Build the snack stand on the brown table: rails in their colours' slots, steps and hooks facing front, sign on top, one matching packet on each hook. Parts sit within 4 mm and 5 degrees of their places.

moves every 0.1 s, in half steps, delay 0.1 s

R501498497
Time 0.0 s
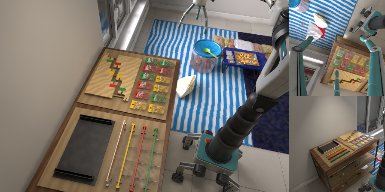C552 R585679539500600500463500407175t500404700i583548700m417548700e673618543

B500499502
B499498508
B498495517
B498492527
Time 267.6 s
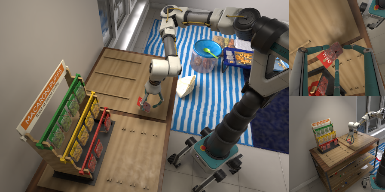C552 R511727410486599503532507405058t500464699i528517699m468519699e540645497

R460504355508500552500
R458502358509498554500
R462504363509498554500
R461506367511498553500e491548349
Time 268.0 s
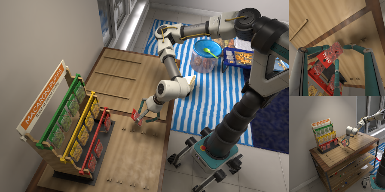C552 R502727388461592508528520406058t500464699i528517699m468519699e534658473

R455506374511500553500e498536356
R446506385510498549500e501524367
R430508413508498544500e503514398
R416508443505498534500e501502432
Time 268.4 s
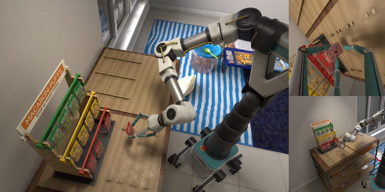C552 R493728368437577513521533408058t500464699i528517699m468519699e533665449

R408508475503498522500
R408506496500498515500
R421504509
R438504510499500504500
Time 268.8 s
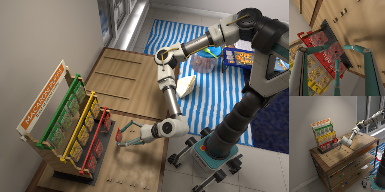C552 R479729361426566514516538409058t500464699i528517699m468519699e533665440

R460500507
R480498504501500502500
hold
hold
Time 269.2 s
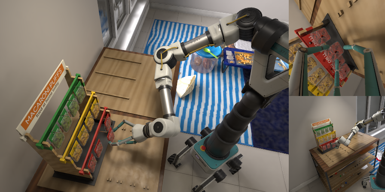C552 R470730362425565514515538409058t500464699i528517699m468519699e532664441

hold
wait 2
R494496502
R485498505498500501500
R473498507
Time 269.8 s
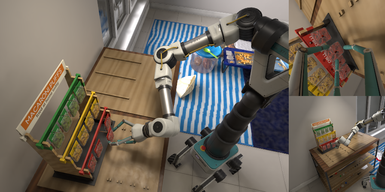C552 R469729363425564514515539409058t500464699i528517699m468519699e532664441

R466502507
R465502507
R466504507
R474506504
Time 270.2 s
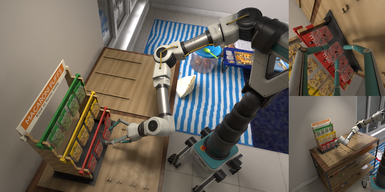C552 R464730364425564514515538409058t500464699i528517699m468519699e532663441

R484506503
R494506500
R500502500
hold
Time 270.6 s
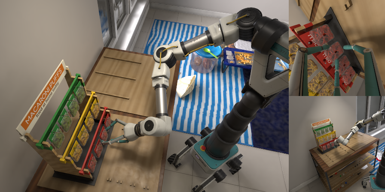C552 R461731364425564514515538409058t500464699i528517699m468519699e532663441

hold
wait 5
R503498501
hold
hold
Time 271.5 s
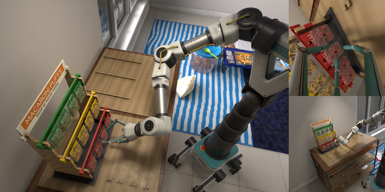C552 R461731364425564514515538409058t500464699i528517699m468519699e532663441

Rt500501500m501498500
Rt500499500m499500500
Ri501501500
Rt500498500i502501500m499501500
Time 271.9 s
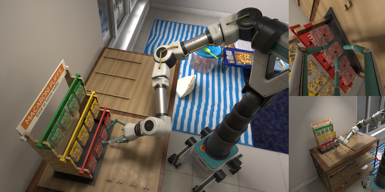C552 R461732365425564514515538409060t500463699i528517699m467519699e532663442

Rt500498500i503502500m498501500
Rt500497500i503502500m497502500
Ri504502500m498501500
Ri504502501
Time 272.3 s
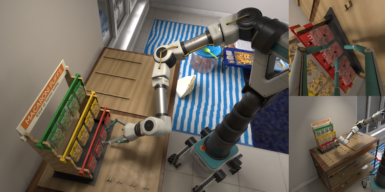C552 R461732365425564514515538409066t500460699i531519699m464521699e532663442

hold
hold
Ri501500500
R504496499
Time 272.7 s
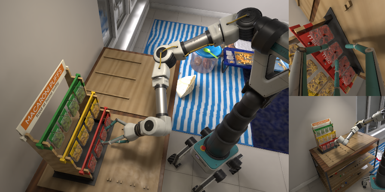C552 R461732365425564514515538409069t500459699i535520700m464521699e532663442

R510490499
R522480495
R542466493
R561454489t500497500i503502500m498501500
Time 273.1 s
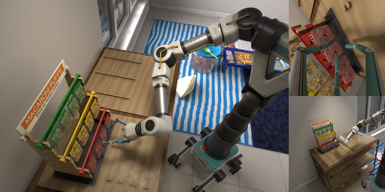C552 R462730364425564514515538409069t500459699i535520699m464521699e532663442

R585452483t500491500i508504500m493504500e496494499
R603458479501500497500t500486500i512507500m488506500
R617466477t500483500i514508500m485508500
R624476475501500496500i511506500m489506500
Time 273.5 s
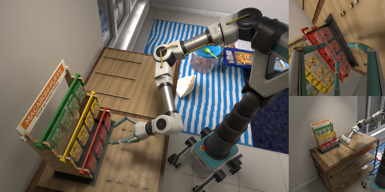C552 R475724362425565513516537409091t500448699i545526700m455526700e531663442

R625480477i506504500
R617484477501502496500
R595486482
R569490486
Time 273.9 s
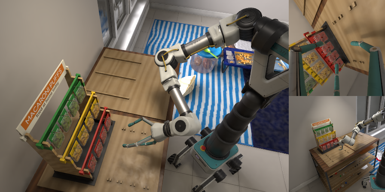C552 R494721358426566513517537409109t500439699i553531700m447530700e533666439

R541494491
hold
hold
hold
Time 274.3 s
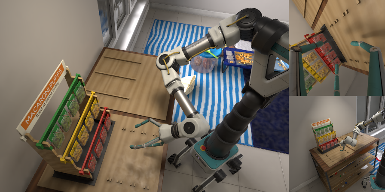C552 R500720357427567514516537409109t500439699i553531700m447530700e535669435

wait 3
R492494488499500498500t500506500i495497500m505497500
R479492475t500512500i491494500m510495500
R457486453499500496500t500513500i490494500m510494500
R442484437499500496500t500513500i490494500m510494500e491472452
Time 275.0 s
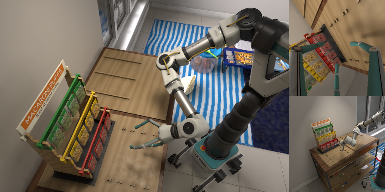C552 R499720356427567514517537409098t500445699i549528700m452528700e535668434

R429480424498498494500t500512500i489494500m510494500e489464440
R424480420498498494500t500512500i490494500m510494500
R421480418498498494500t500512500i489494500m511494500
R421478418498500494500t500512500i489494500m511494500
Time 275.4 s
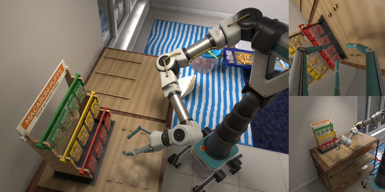C552 R489718345429569514518536409067t500462699i535520700m464520700e534664426

R422480420498500494500t500504500i490495500m510495500
R423482424t500504500i495497500m505497500
R422486439499498496500t500502500i498499499m502499499
R423492456t500504500i498498499m502499499
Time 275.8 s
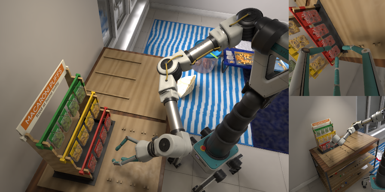C552 R476716333431571514519536408043t500471699i524514700m476514700e535659413

R427498477497498499500t500501500i498499500m502499500
R434504492t500501500i496498500m504498500
R444506501t500499501i501500501m500500501
R454506507t500499500
